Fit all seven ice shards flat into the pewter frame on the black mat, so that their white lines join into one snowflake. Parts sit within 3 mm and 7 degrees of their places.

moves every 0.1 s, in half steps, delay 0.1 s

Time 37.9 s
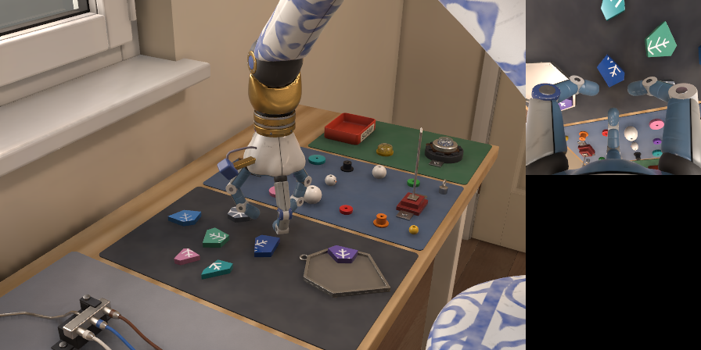C528 R503624450499600496485503599044t500470633i526515633m474515633e534510397

R390502549504578498500
R394508547504576498500
R404514545503570500500
R430518531503552500500
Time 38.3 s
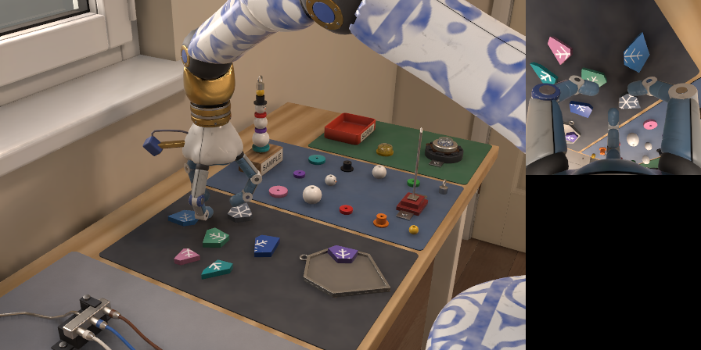C528 R480624460500600499541501591044t500470633i526515633m474515633e522529400

R459518519503532503500
R482512508503514503500
hold
R500500503
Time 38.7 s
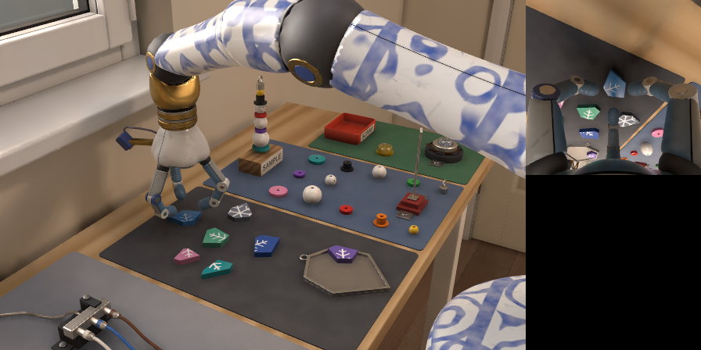C528 R469627465501600500564500577044t500470633i526515633m474515633e519542405

hold
hold
hold
R501510501
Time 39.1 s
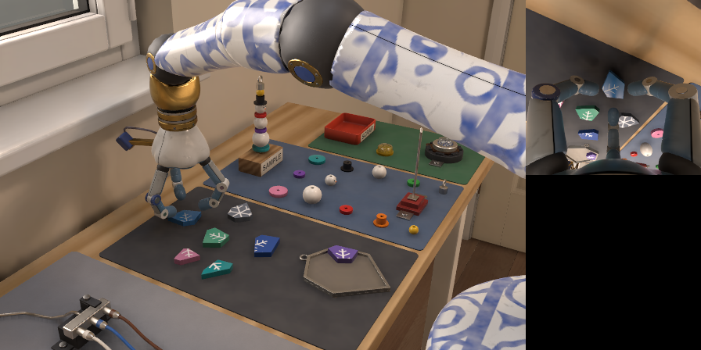C528 R469627465500600500563500577044t500470633i526515633m474515633e519542405

R502520504
R502522504
R501518501
R501512499
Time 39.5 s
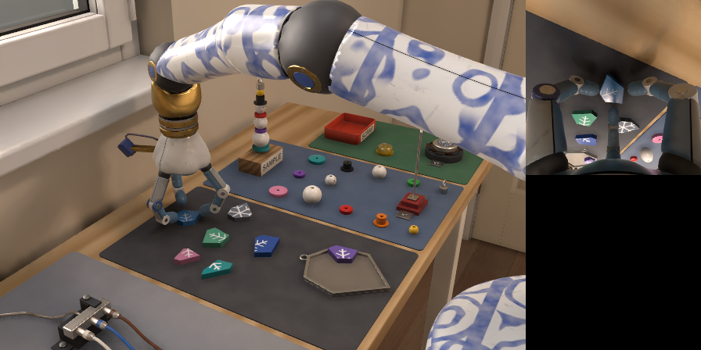C528 R470631466500600500563500577044t500470633i526515633m474515633e518544405

R500508500
hold
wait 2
Rt500506500i495497500m505497500
hold
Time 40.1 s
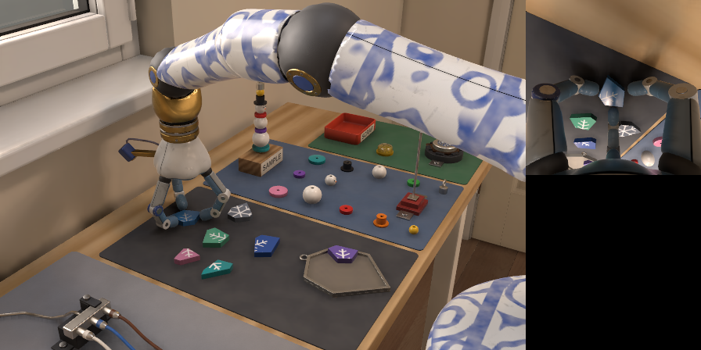C528 R470632466500600500563500577044t500470633i526515633m474515633e518544406

Rt500506500
Rt500504500i495497500m505497500
Rt500498500i495497500m505497500
Rt500499499i497498498m502499498
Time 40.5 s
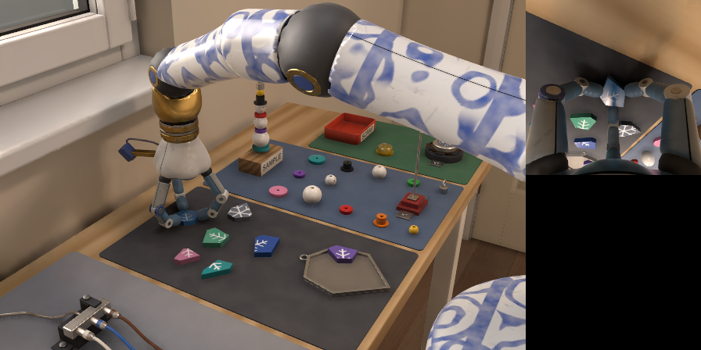C528 R470632466500600500563500577033t500476633i522513633m478512633e518544406

Rt500502498i495497496m505498496
hold
R500496500m504498498
R500486500m505497498
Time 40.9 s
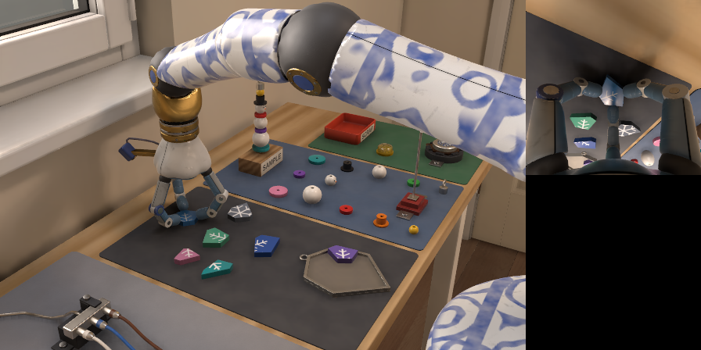C528 R470632466500600500563500577032t500474632i520512632m479512632e518544406

R507472495500498500500t500504498i495497497m505497497
R518464489500494500500m506496497
R538464478500486500500t500505497i494496496
R564472464500476500500i494496497e514420454
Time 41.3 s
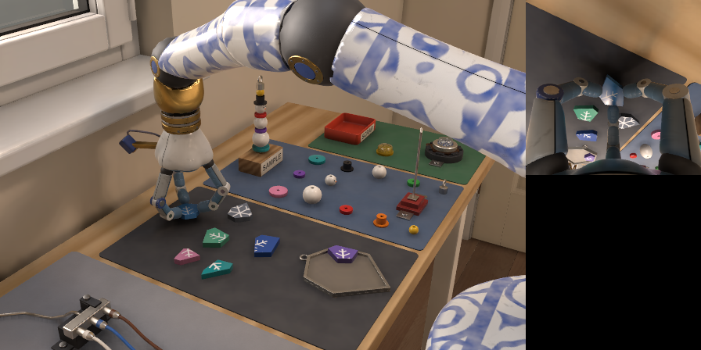C528 R471627465500600500562500579032t500474632i520512632m479512632e519539404

R582482450500468500500
R591492442499464499500
R596498440497464497500
R597500442500464497500
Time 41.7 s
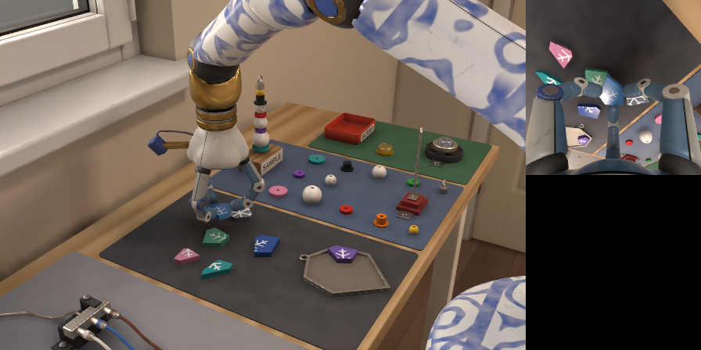C528 R487624455499600501544500590032t500475632i520512632m479511632e524521394

R594500442500462497500
R594498442499462499500
R593504443499464499500
R592512445499466499500
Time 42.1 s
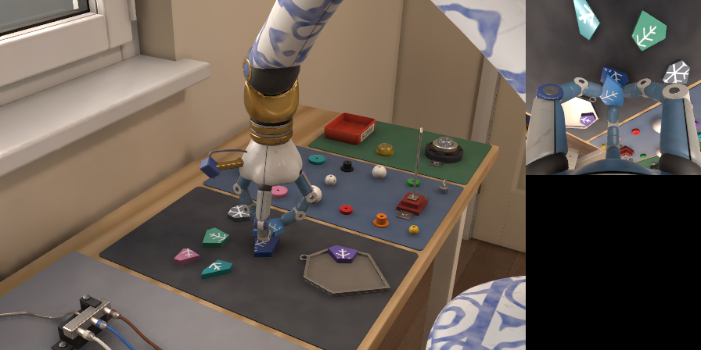C528 R507624443499600501518499598032t500475632i520512632m479511632e535506389

R575516454498472496500
R549516469498480496500
R523514486499490499500
R510508495
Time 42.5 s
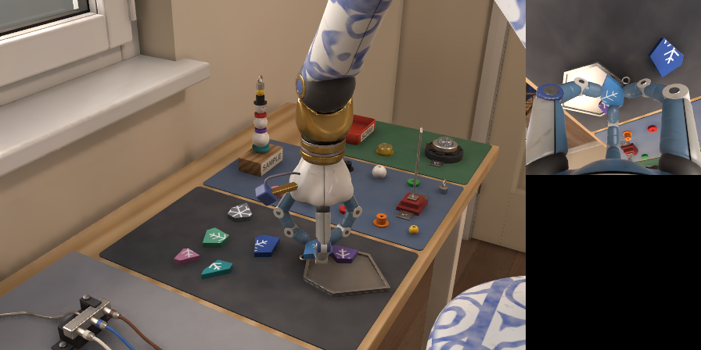C528 R522627433500600501498499600032t500475632i520512632m479511632e543499388

hold
R500500500
hold
hold
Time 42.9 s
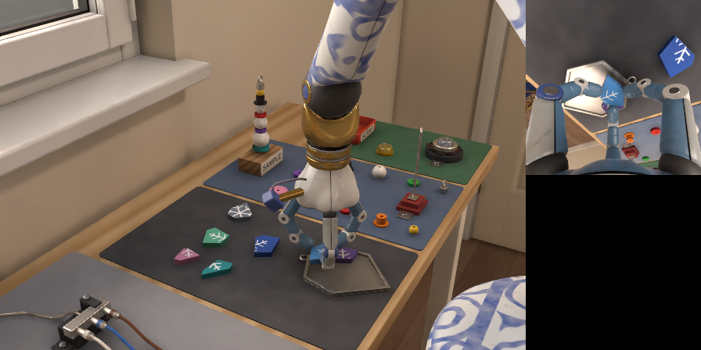C528 R523628433500600500496500600032t500475632i520512632m479511632e543500389

R499502501
R499506501501502501500
R499508501
R500508500
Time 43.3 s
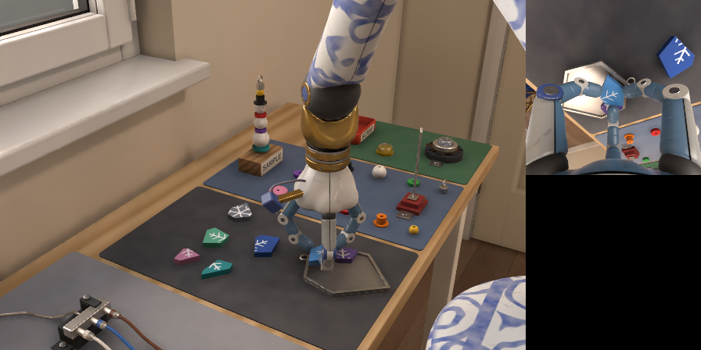C528 R523629433499600500497500600032t500475632i520512632m479511632e543500389

R500508500
R500508500
R500508500
R501506501
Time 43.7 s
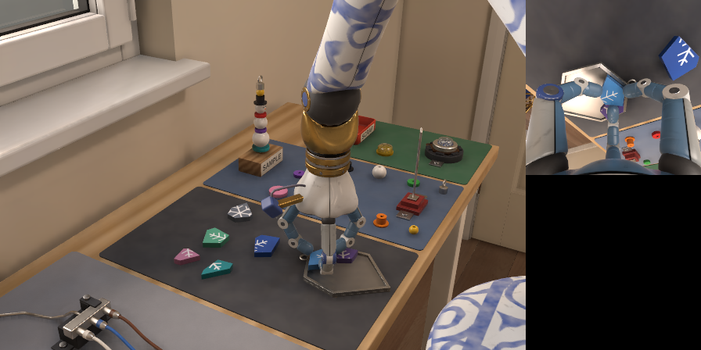C528 R523630433499600501497499600032t500475632i520512632m479511632e542501390

R500504503
R500502506
hold
hold
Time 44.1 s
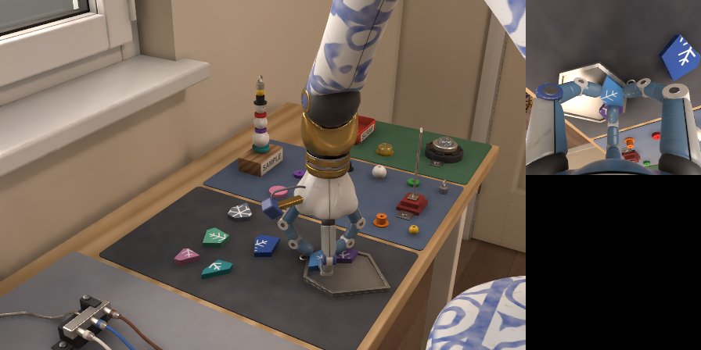C528 R523631434499600501497499600032t500474632i520511632m480511632e542501391

hold
Rt500503499i497498499m503498499
Rt500499500i499500500m500499500
Ri501500500m499500500
Rt500498500i502501500m498501500
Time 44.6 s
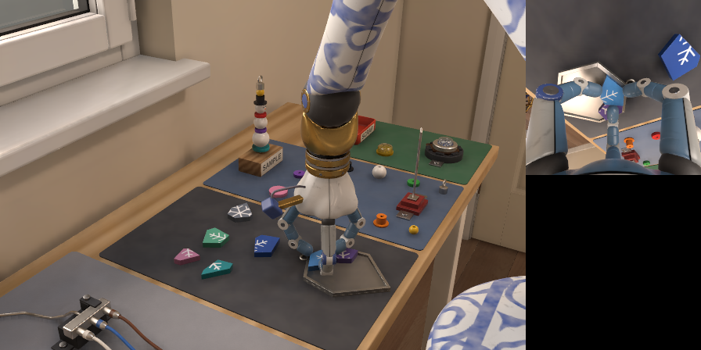C528 R523631434499600501497499600032t500474632i521511633m480511632e542501391

Rt500497500i503502500m497502501
Rt500497500i503502500m496503501
Rm496503501
Rm496503501
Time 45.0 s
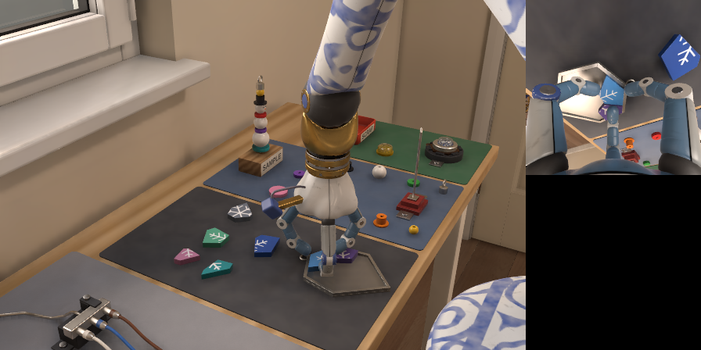C528 R523631434499600501497499600038t500471632i523513633m478512631e542501391

R499494501m496502501
R500484500m496502501
R493472502i501501500m498501501
R481464507500496500500m500501500
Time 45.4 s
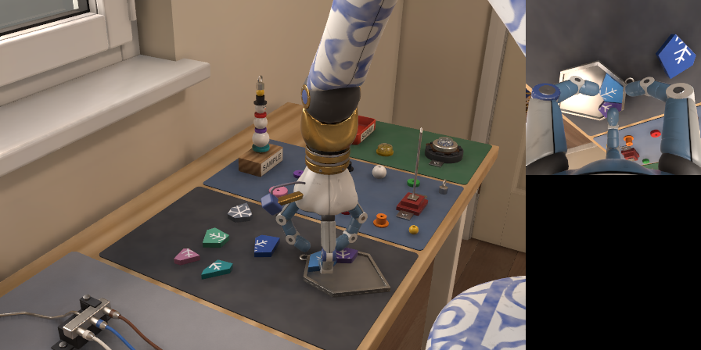C528 R523629434499600501498499600042t500470632i524513633m474514632e542501391

R454470518500490500500i501501500m501500500
R422484530500486500500e463526497
R399496539500482497500
R389500541500478497500
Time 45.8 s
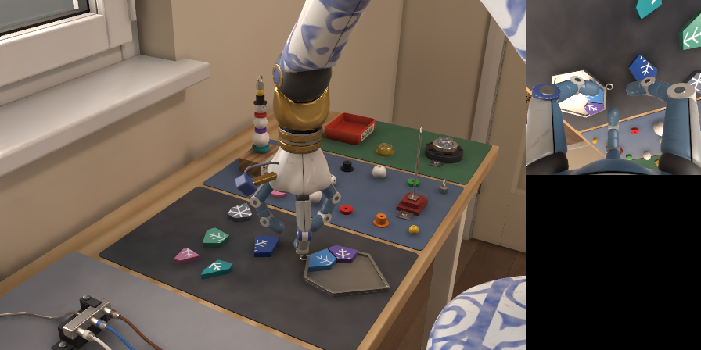C528 R511624438499600500490500599042t500470632i525514633m474515632e540502388

R389504541500478500500t500501500
R392510540500480503500
R411514534500484503500
R443516522500490503500
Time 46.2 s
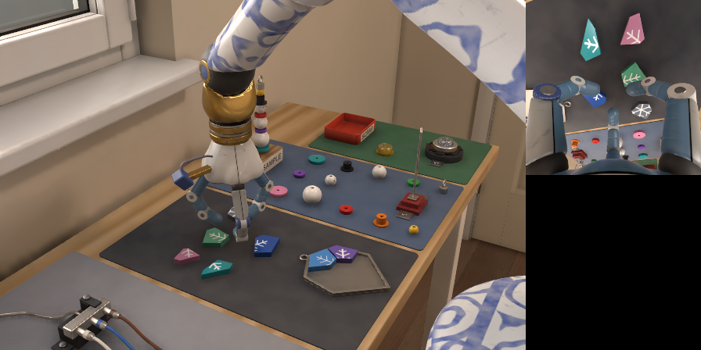C528 R488625447501600500475500597042t500471632i525514633m475514632e529514393

R471514512500494503500
hold
hold
hold
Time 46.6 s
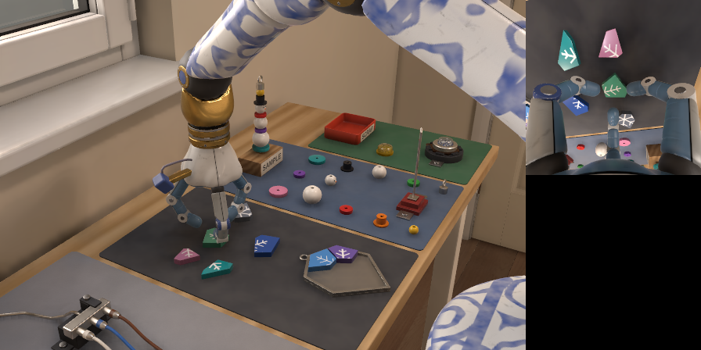C528 R483627449500600500471500596042t500471632i525514633m475514632e525521396

R500500500
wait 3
R501510499
R501520499
R500524500
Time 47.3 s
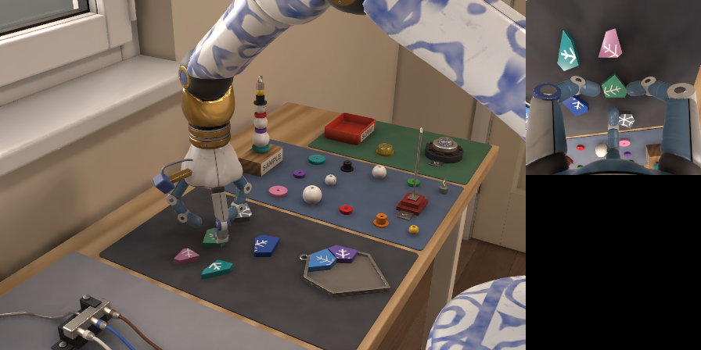C528 R483628449500600500471500596042t500471632i525514633m475514632e525521396

R500518500
R500512500
R500508500
hold
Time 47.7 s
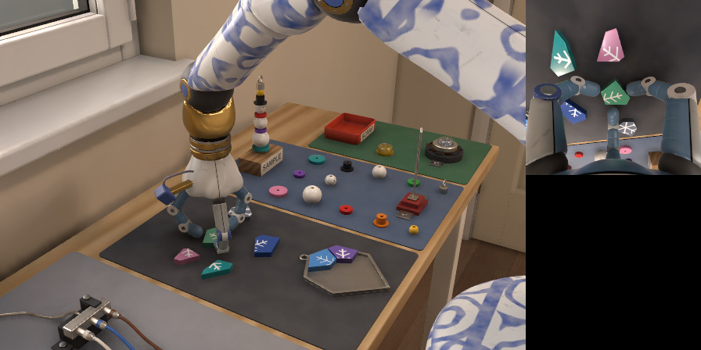C528 R483632449500600500471500596042t500471632i525514633m475514632e524523397

hold
hold
Rt500505500i495498499m504498500
Ri495498499
Ri495497500m504498500
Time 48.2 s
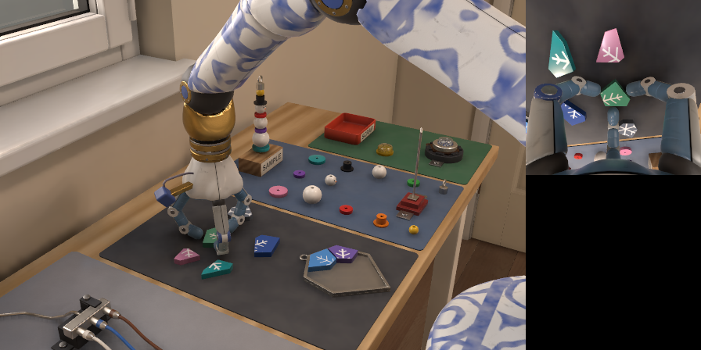C528 R483633449500600500471500596038t500473632i523514633m476514632e524523397

Rt500503500i496497500m504498500
Rt500503500i496497500m504498500
Rt500498500i499500500m500500501
Rt500500499i497498498m502499498
Rt500501498i495497497m504497497
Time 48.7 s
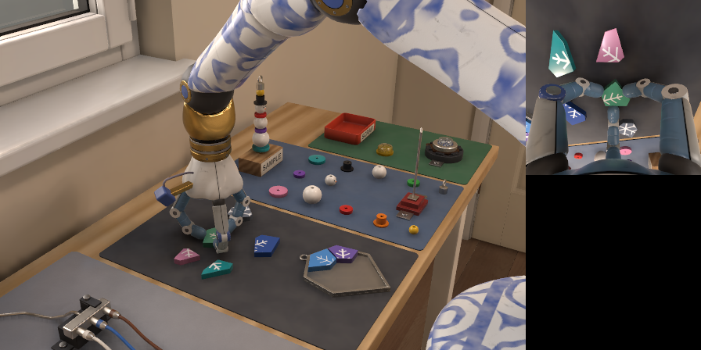C528 R483632449500600500471500596032t500476633i520511633m479512633e524523397

R501494499
R501484499t500503499m505497498
R505474497500498500500t500504499i495498498
R515466492500492500500
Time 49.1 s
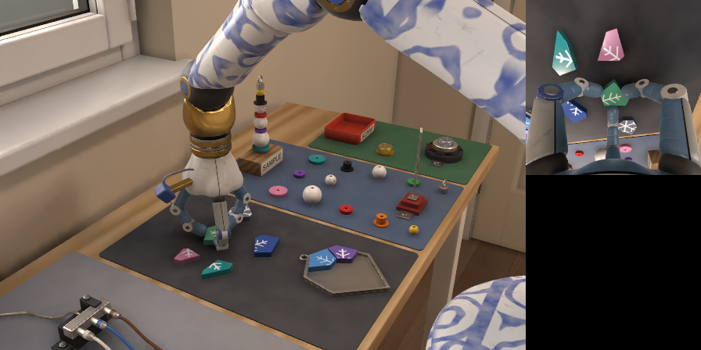C528 R483630449500600500471500596030t500475632i519510632m479511632e525522397

R536464478500478500500t500504498
R563472462500462500500i495497497
R579482453501450499500m506497497
R586492448500444497500t500504498i494496497m507496497
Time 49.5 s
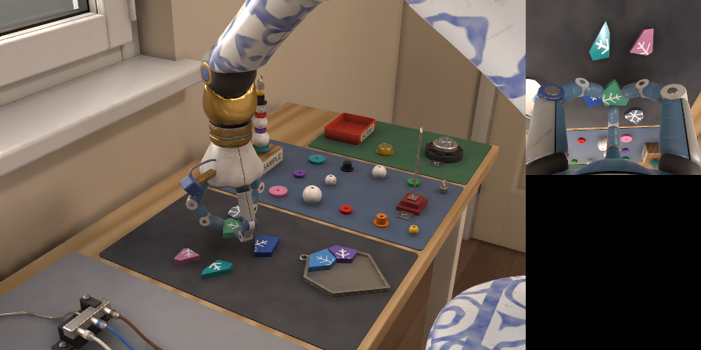C528 R492624443499600500453499588030t500476632i518511632m479512633e531513394

R589498445499444499500t500505497i494496496m508496496
R590500444499444499500i493496496
R587504447499446499500
R586510448498446496500
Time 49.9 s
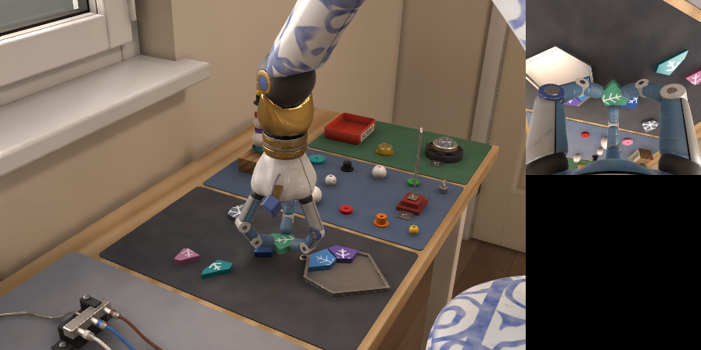C528 R511624432499600501421499562030t500476632i519510632m479512633e543500391

R570516458498456496500m508495495
R546518472499472499500
R523514486499486499500
R510506495499494499500t500504498i494498497m507496496
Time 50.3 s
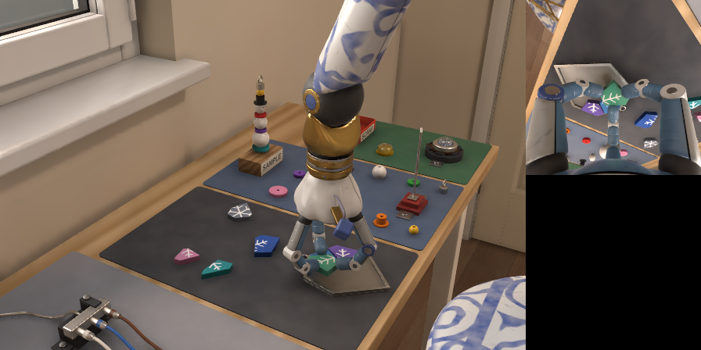C528 R524627424500600500408500538030t500476632i518510632m479512633e551495391

R501502499i495498498m506497497
hold
hold
Rt500503498m506496496
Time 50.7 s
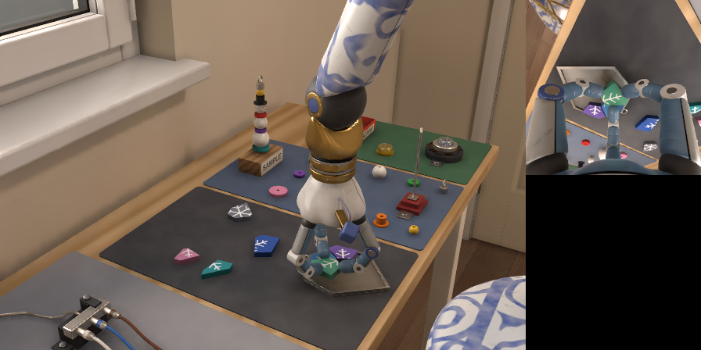C528 R524628424500600500407500537030t500476632i518510633m479512633e551495392

hold
hold
R499504499504502504500
R497506497509504508500
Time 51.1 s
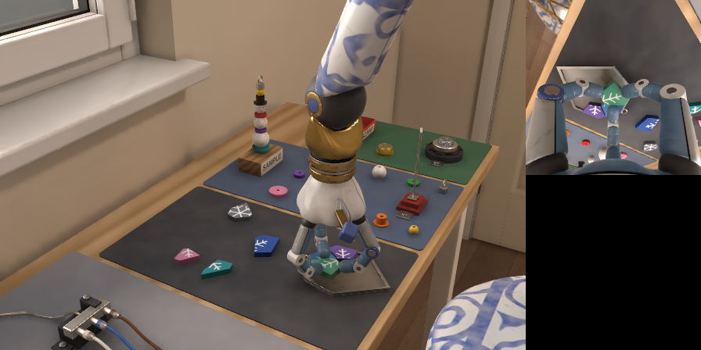C528 R524628424500600500407500537030t500476632i518510633m479511633e551495392

R497504497507504507500
hold
R500504500
R500506500
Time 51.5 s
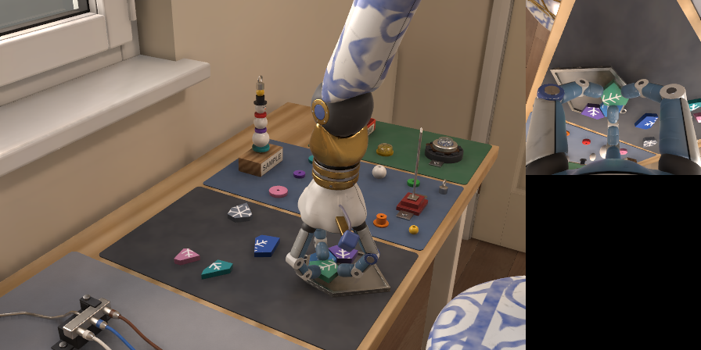C528 R523629423496600504408495539030t500476632i518510633m479511633e551495391

R500508500
R500508500
R500508500
R500506500
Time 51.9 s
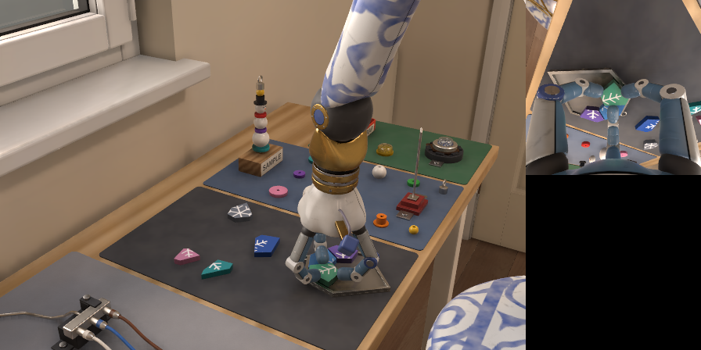C528 R524630423496600504408495539030t500476632i518510633m479511633e550496392

R499504501
R496502502
hold
Rt500504498i495499497
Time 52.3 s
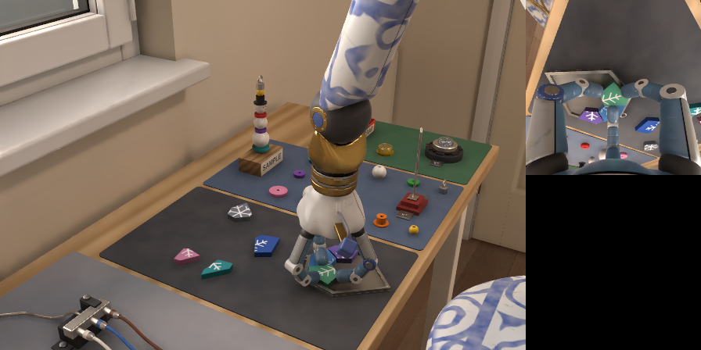C528 R523631424496600504408495539030t500475632i518510633m479511632e550497392

Rt500505498i494498497m507496497
Ri495499497
Rt500503499i497499498m504497498
Rt500501499i499500499m502499499
Rt500499500i501500500m499500500
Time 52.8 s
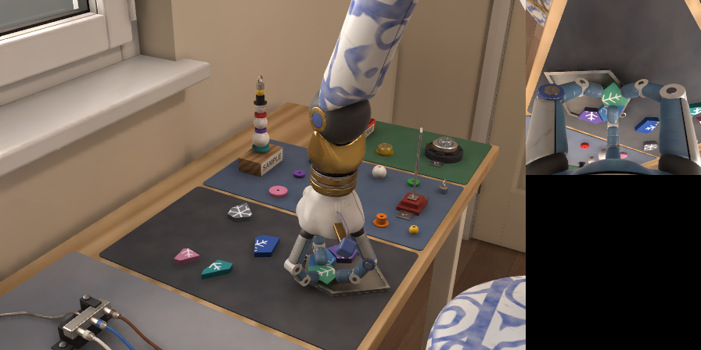C528 R523631424496600504408495539030t500476632i518510632m479511632e549497392

Rt500498500i501501500m499501500
Rt500498500i502501500m498501500
Rt500497500i503502500m497502500
Rt500498500m497502501
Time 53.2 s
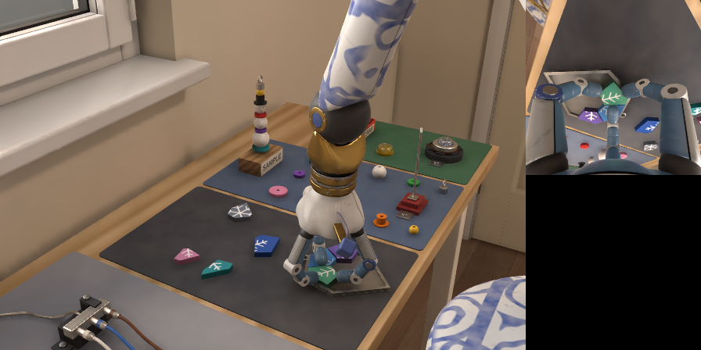C528 R523631424496600504408495539033t500474632i520511632m478511632e549497392

Rt500499500m497502501
R500498500m497502501
R500490500
R499480501500502500500
R489468503500508500500i502501500m501500500
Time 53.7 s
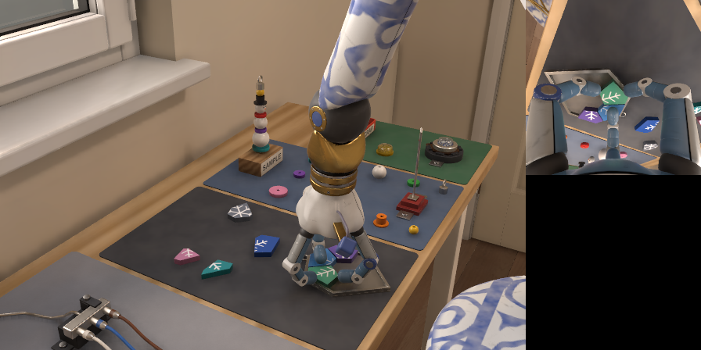C528 R523630424496600504408495539038t500472632i522512633m475513632e550496392

R472464507500514500500i502502500
R440474516500528500500t500501500e470510476
R412490524497542500500e442530484
R394500529496552499500e430544491
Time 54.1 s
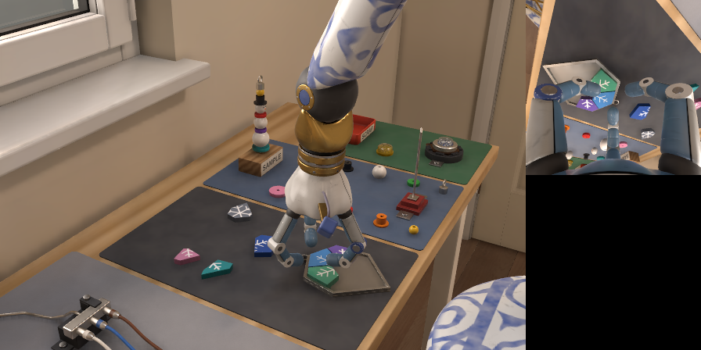C528 R517624426497600505413495549039t500472632i523513633m476513632e549495388

R393500531497554500500
R393500531497554500500
R391502529497554500500
R394506529497552500500
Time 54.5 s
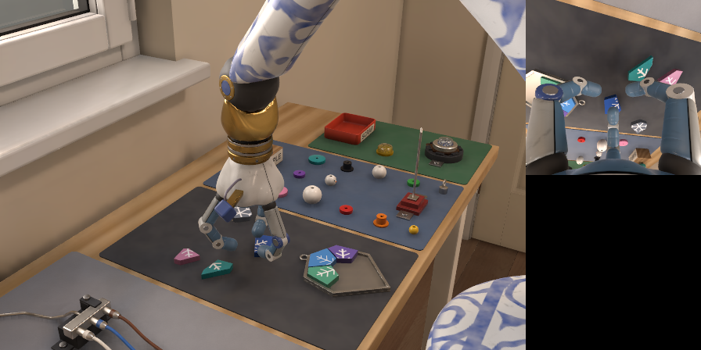C528 R494624432499600502438498578038t500473632i524514633m476513632e534506386

R401512527497548500500
R429516520499536501500
R460518512500522503500
R483510507
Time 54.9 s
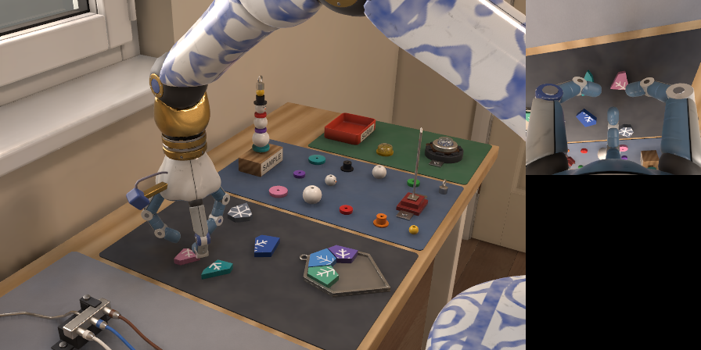C528 R475626437501600500468501595038t500473632i524514633m476513632e523520388

R495504503
hold
hold
R501500501500500500500
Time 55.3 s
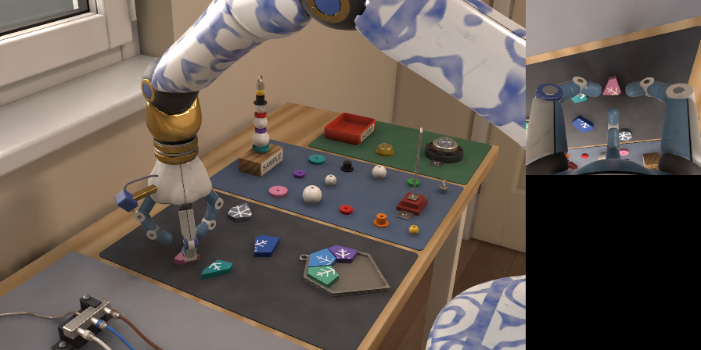C528 R472627438500600500471500596038t500473632i524514633m476513632e521522389

hold
R500500500
hold
R500500500t500503500i498499500m502499500
R503510500t500501500m501500500
R503518500t500503499i496497498m504498498
R501520499t500502500i498498500m503499500
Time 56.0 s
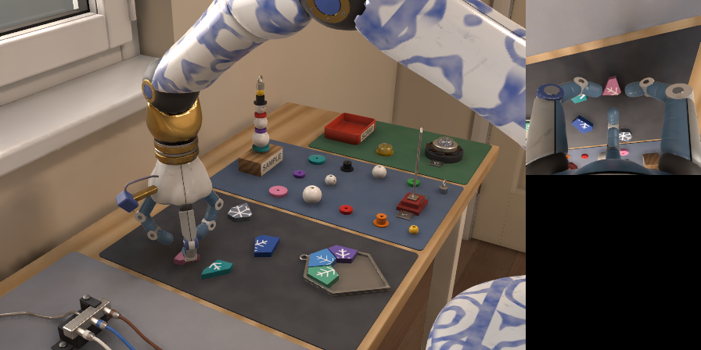C528 R473628438500600500471500596036t500475632i523513633m477513632e521523389

R500518500t500501499i498499499m502499499
R500514500t500500501i499500501m500500501
R500508500t500499500i499500500m501500500
Rt500502499i496498498m504498499
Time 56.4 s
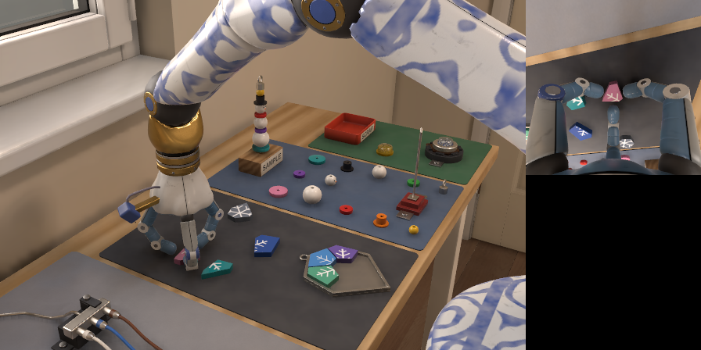C528 R473632438500600500471500596031t500476632i520512632m479512631e520525390

Rt500501500i499500500m500500501
Rt500503499i497498499m503498499
Rt500500501i502501501m499501501
Rt500502501i499499501m501499501
Rt500504501i497498501m503498501
hold
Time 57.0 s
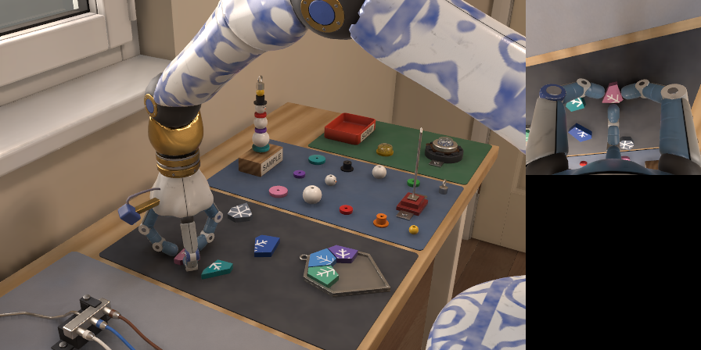C528 R473632438500600500471500596027t500478632i518511632m481511632e520525390

Rt500505500i496498500m504497500
Rt500504500i496498500m504497500
Rt500499500i500500501m504497500
Rt500501498i498498498m502499498
